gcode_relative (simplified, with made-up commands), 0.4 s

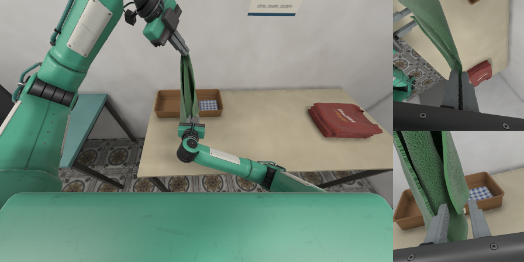R 545 14 1120, 96 -9 -25, -9 -100 1, 28. L 590 42 1405, 20 -54 -82, 77 -44 47, 2. Base. Head 0 55. Camera 128 1 1606, 57 0 -82, 0 -100 0

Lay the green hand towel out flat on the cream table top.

T1 G91 G1 X2.4 Y-0.3 Z-0.4
T2 G91 G1 X0.0 Y0.0 Z0.0 A0.0 B0.0 C0.0 S0.8
